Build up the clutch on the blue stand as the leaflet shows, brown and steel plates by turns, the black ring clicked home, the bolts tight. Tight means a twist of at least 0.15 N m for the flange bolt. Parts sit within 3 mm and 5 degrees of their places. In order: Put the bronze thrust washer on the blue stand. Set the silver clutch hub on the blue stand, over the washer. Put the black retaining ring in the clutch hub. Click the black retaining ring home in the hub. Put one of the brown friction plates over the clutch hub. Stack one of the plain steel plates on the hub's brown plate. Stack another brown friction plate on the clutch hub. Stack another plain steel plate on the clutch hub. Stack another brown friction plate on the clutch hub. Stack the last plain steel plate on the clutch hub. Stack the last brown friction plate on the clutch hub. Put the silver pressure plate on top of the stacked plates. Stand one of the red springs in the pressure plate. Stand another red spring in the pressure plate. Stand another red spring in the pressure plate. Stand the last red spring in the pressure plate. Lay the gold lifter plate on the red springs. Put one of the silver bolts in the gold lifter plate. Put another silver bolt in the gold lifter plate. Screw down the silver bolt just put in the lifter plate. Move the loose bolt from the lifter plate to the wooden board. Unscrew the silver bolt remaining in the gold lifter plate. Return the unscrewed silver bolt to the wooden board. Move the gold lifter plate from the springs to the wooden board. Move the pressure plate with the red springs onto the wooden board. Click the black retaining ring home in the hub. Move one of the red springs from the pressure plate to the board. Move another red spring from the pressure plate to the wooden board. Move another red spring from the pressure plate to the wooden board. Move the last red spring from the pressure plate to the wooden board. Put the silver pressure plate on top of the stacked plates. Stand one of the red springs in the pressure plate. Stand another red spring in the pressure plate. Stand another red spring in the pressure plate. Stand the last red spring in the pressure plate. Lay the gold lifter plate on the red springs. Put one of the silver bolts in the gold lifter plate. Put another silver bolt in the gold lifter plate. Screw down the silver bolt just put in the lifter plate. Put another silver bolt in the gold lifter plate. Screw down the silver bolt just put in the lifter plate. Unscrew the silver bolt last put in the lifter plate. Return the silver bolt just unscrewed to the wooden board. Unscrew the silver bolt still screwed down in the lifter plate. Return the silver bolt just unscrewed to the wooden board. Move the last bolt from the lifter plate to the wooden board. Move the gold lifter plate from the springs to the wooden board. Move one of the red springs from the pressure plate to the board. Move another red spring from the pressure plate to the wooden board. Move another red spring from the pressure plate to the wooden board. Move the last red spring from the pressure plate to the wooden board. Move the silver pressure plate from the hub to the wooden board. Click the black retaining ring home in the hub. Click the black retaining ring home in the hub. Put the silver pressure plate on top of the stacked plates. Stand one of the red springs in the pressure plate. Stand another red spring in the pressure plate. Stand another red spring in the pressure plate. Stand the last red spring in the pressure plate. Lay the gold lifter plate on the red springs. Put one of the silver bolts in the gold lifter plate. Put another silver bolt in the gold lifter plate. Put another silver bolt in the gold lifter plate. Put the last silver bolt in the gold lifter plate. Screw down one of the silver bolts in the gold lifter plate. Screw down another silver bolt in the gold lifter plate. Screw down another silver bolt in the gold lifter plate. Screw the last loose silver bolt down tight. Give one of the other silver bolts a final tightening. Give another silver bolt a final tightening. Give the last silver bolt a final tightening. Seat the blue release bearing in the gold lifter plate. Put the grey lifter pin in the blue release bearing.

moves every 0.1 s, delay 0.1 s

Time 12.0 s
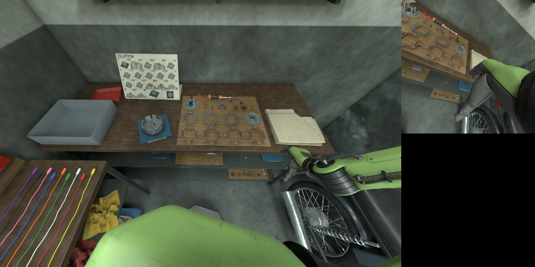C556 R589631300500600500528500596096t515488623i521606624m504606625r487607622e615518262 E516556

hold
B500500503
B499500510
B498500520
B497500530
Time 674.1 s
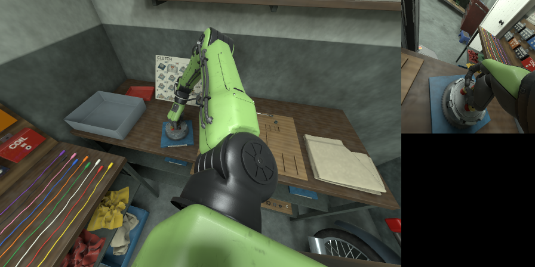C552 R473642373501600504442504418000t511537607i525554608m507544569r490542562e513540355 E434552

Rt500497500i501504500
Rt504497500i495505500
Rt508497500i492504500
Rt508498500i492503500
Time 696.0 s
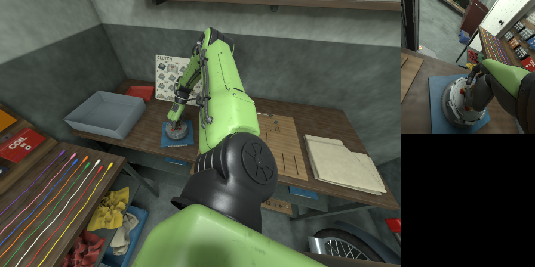C552 R473642373501600504442503418003t515534606i522560608m507544571r490541563e513540355 E434552

Rt505497501i494503500
Rt504504501i496495500
Ri498495500
Ri500495500
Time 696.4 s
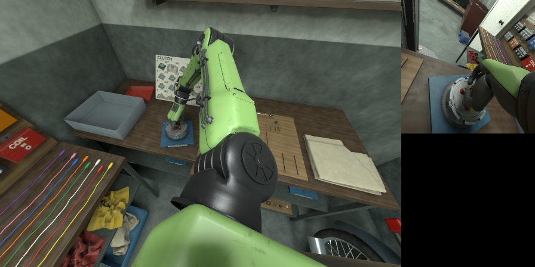C552 R473642373501600504442503418004t517533607i519561608m507543574r490540566e513540355 E434552

Rt500498500i501495500
Rt501500498i501497498
Rt501502497i501496497m500500498r500500498
Rm500500497r500500497
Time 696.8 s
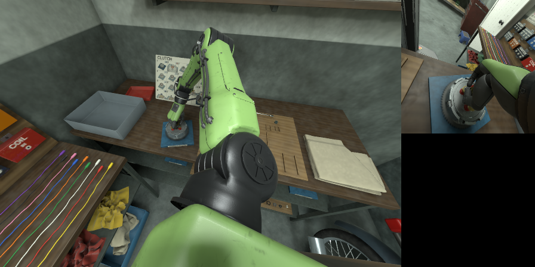C552 R473642373501600504442503418000t518535607i519556609m507543574r490540566e513540355 E434552

Rt500506498i500495498m500500497
Rt500506498m500500497r500500497
Rt501507497i501494497m500500497r500500497
Ri502493496m500500497
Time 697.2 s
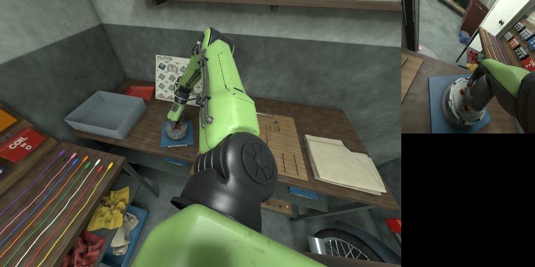C552 R473642373501600504442503418000t517535606i518556608m507544570r490540563e513540355 E434552

Rt501508496i502492496m500500497r500500497
Rm500500497r500501498
Rt500509495i501491495r500501498
Rm500501498r500501498
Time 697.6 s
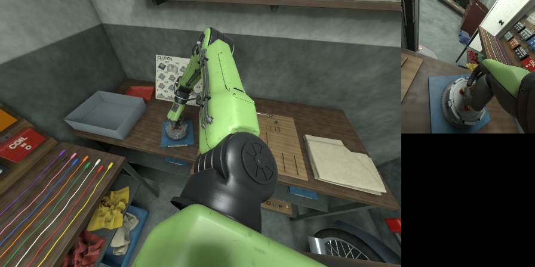C552 R473642373501600504442503418000t518535607i520556608m507544566r490541559e513540355 E434552

hold
hold
Rt500510494i501490494m500501498r500501499
hold
hold
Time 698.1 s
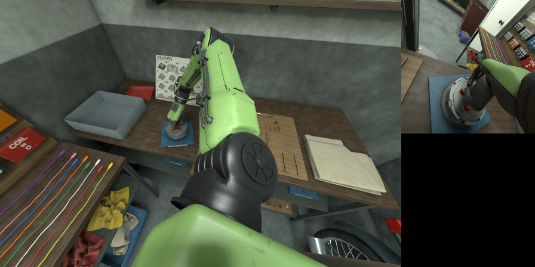C552 R473642373501600504442503418000t518535607i518556608m507545564r490542557e513540355 E434552

Rt501507497i501494497m500500502r500499501
Rt500499500i500503500m500499503r500499502
Rt500497500i500505500m500499504r500499503
Rr500500503
Rt501498500m500500502
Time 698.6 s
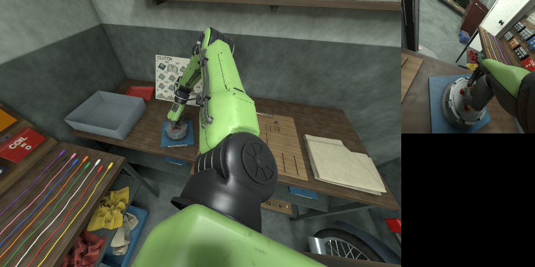C552 R473642373501600504442503418001t518535606i519558608m507544566r490541558e513540355 E434552

Rm500500502r500500502
Ri499499500
Rt501503499i500496499m500500502
Rt500508497i501490497r500500501
Rt501512495i503487495
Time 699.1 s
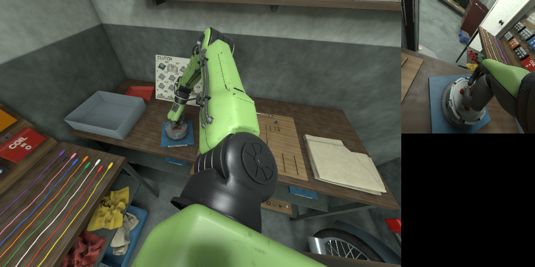C552 R473642373501600504442503418004t519533606i518560608m507544569r490541561e513540355 E434552

Rt498511496i502488495
Rr500500501
Rm500500501
Rt499512494
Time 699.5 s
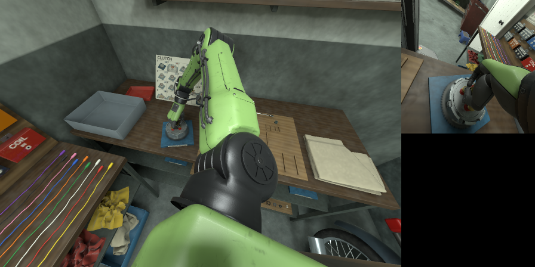C552 R473642373501600504442503418000t517536607i518556609m507544570r490541562e513540355 E434552

hold
Rt499513494i502488494
hold
Rt500514493
hold
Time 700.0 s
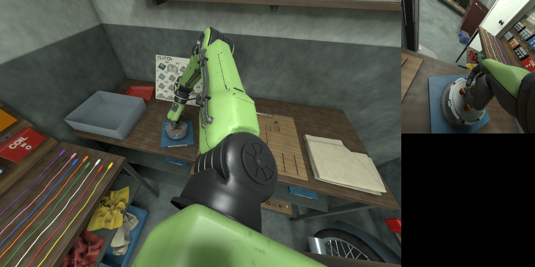C552 R473642373501600504442503418000t514537608i522555609m507544570r490541563e513540355 E434552

Rt496501499i503498499
Rt494499499i505500499
Rt495498499i506502499
Rt499497500i502504500
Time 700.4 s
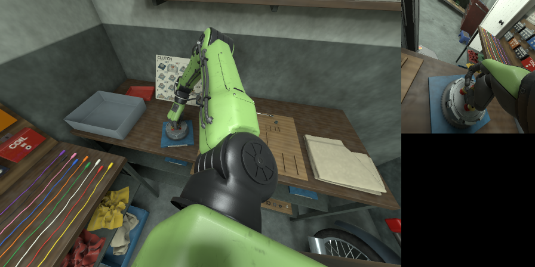C552 R473642373501600504442503418000t510537607i526554608m507544570r490541563e513540355 E434552

Rt503496500i497505500
Rt507496500i492504500
Rt509497500i491503500
Rt507500499i495499499
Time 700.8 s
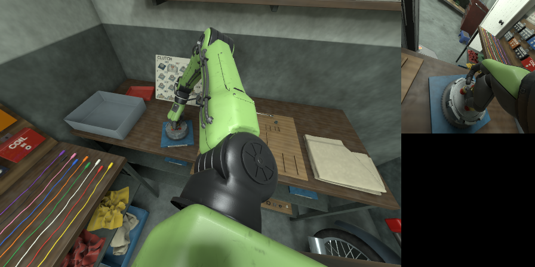C552 R473642373501600504442503418004t514533607i522560608m507544570r490541563e513540355 E434552

Rt503506498i499493498
Rt501512496i501487496
Rt501513495i502487495
Rt498511496
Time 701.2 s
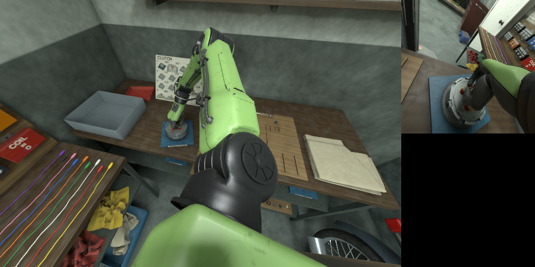C552 R473642373501600504442503418000t519535606i518557608m507544570r490541563e513540355 E434552

Rt498512495
Rt498512494i502488494
hold
Rt500513493
hold
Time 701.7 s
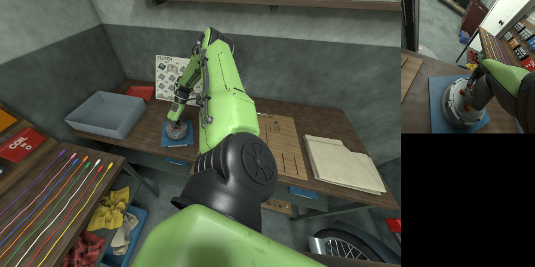C552 R473642373501600504442503418000t516536608i519556609m507544570r490541563e513540355 E434552

Rt499514493
hold
Ri502489494
Rt494501498i508499499
Rt492499498i509501499
Rt494498498
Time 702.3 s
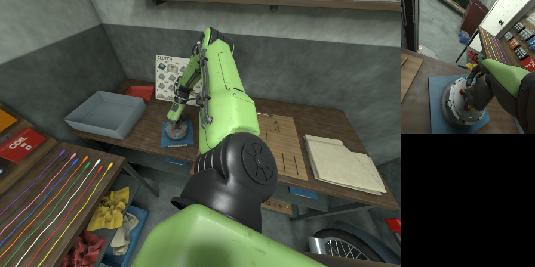C552 R473642373501600504442503418000t512537607i524556609m507544570r490541563e513540355 E434552

Rt501497499i500504500
Rt506497500i494504500
Rt509497500i491504500
Rt508499500i493501500
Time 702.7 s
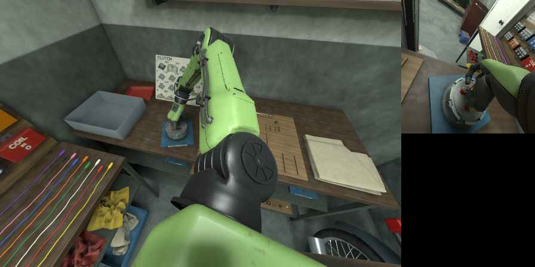C552 R473642373501600504442503418003t513534606i523560608m507544570r490541563e513540355 E434552

Rt504503499i497496499
Rt502509497i501489497
Rt501513496i502487495
Rt499511496i502489495
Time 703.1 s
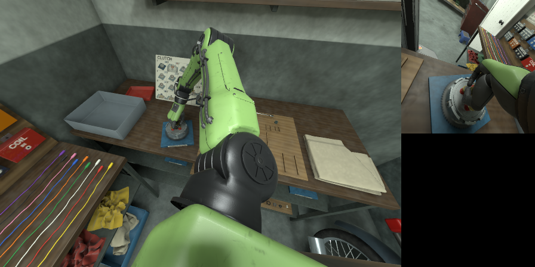C552 R473642373501600504442503418000t519535606i519556608m507544570r490541563e513540355 E434552

Rt498511496
Rt499511495i501489494
Rt499511494
Rt500512494
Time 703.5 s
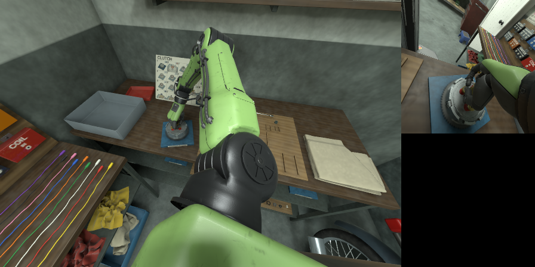C552 R473642373501600504442503418000t517536607i522555608m507544570r490541563e513540355 E434552

Ri499489494
Rt499513494
hold
Ri503489495
